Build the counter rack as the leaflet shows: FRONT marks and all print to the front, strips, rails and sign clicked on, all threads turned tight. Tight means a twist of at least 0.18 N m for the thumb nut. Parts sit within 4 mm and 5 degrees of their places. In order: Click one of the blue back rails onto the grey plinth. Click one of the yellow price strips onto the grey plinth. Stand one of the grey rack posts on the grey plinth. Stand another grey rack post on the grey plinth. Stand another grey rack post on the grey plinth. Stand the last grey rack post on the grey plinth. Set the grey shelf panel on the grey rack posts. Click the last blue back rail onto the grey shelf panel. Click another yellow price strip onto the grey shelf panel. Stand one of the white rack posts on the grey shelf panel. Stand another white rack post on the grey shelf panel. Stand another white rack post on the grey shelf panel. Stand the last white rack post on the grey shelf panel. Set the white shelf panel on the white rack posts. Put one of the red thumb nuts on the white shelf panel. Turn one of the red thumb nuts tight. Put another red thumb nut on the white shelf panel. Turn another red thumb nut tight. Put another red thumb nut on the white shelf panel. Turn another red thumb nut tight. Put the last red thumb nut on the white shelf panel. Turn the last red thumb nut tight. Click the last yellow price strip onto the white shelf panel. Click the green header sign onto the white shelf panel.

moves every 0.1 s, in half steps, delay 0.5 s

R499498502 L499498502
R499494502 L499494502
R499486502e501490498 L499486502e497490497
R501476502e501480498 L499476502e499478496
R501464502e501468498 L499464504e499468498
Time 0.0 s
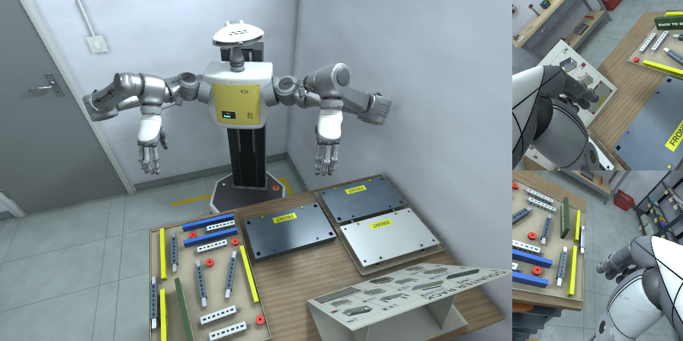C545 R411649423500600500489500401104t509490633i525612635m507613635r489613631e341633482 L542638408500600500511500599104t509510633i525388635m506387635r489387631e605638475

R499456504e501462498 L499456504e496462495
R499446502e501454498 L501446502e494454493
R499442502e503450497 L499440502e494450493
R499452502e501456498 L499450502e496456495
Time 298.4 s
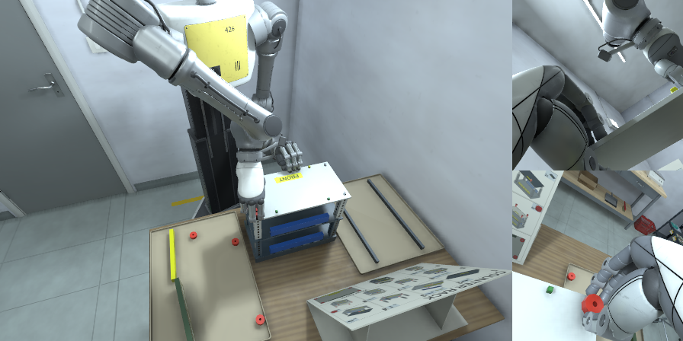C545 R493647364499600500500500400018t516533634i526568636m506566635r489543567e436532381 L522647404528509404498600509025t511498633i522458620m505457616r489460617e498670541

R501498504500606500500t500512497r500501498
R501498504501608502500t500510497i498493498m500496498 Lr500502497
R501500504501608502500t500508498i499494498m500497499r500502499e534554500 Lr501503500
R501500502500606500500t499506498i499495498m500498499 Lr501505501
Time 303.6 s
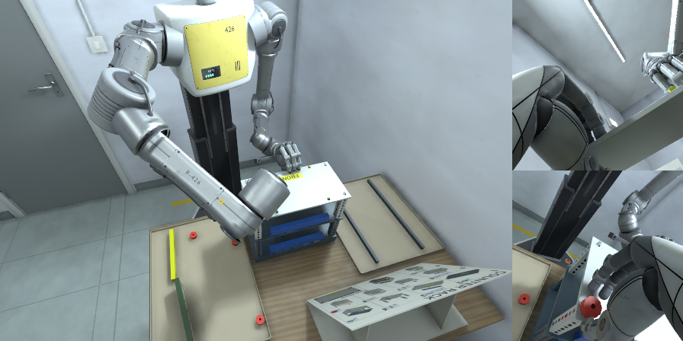C545 R493646363502600501482499598033t515526634i526576635m507575635r489544570e428565372 L522648403528509404497600509025t511498633i522458620m505457616r489458615e498670541

R501500502496386501500 Lr500507499
R498500501498386501500 Lr500506499
R498500501498386501500e502440514
R498500501498388501500 Lr499504496
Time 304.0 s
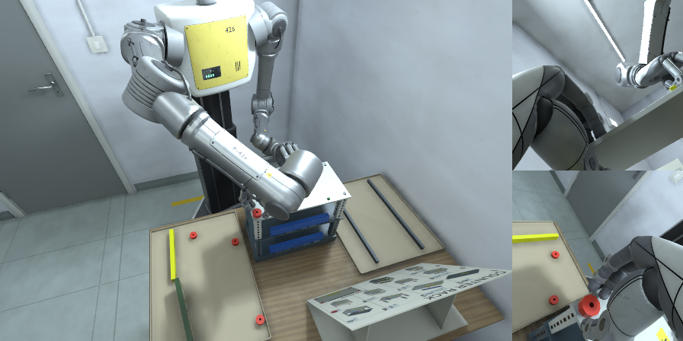C545 R494646364501600501416500555033t515526634i526576635m507575635r489543571e444562377 L522648403528509404497600509025t511498633i522457620m505457616r489457613e498670541

R501498502498388501500 Lr499502495
R501500502498388499500 Lr500500497
R498500501499388498500 Lr500499497
R497500503500394500500e451458496 Lr500500496
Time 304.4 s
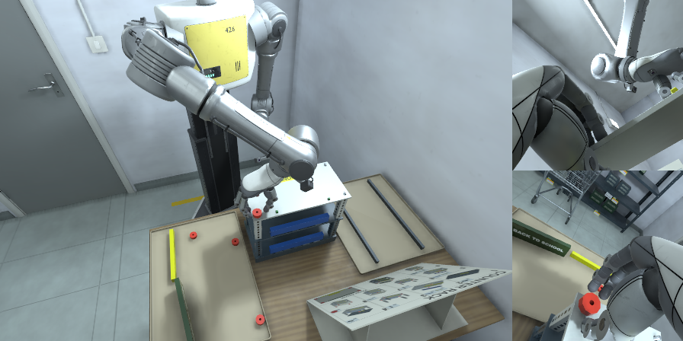C545 R494646364500600501403500476033t515526634i526576635m507575635r489543571e449552380 L522647404528509404497600509025t511498633i522458620m505457616r489460617e498670541

R497498505500430500500
R499498504499470498500 Lr501502499
R501498502 Lr501503502
Lr501506500
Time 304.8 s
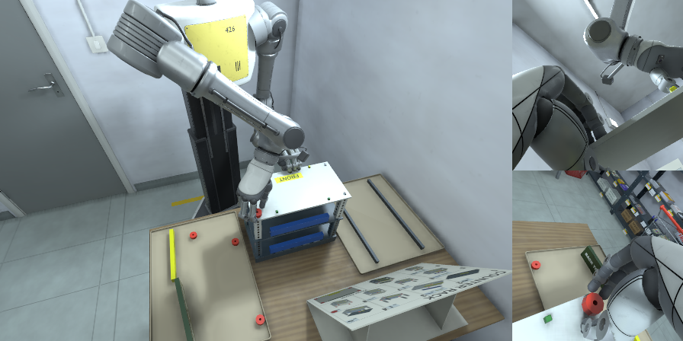C545 R494647364500600500451500413033t515526634i526576635m507575635r489543571e444540382 L522648403528509404497600509025t511498633i522458620m505457616r489458615e498670541

Lr501507499
Lr500507499
R498500501 Lr500506498
R499500498 Lr499505496
